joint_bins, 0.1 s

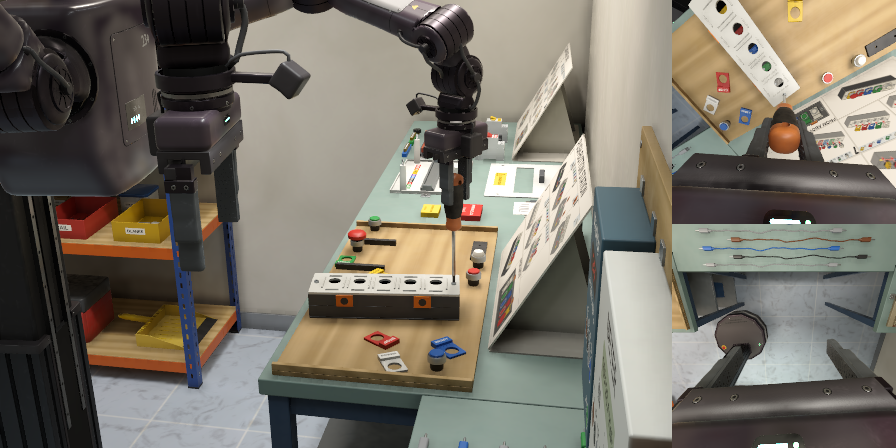R joints 2 138 -7 102 -74 46 104, 379 -484 428, 0 0 -100, 0 -100 0, 110. L joints 107 24 -122 69 -72 23 93, 595 203 231, 0 0 -100, 66 75 0, 31. Torso joints 859. Base. Camera 612 -1199 711, -15 92 -35, 99 14 -4

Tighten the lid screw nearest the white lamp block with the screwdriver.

127 128 128 128 128 128 128 255 130 127 125 128 129 130 112 50 128 128 128 128
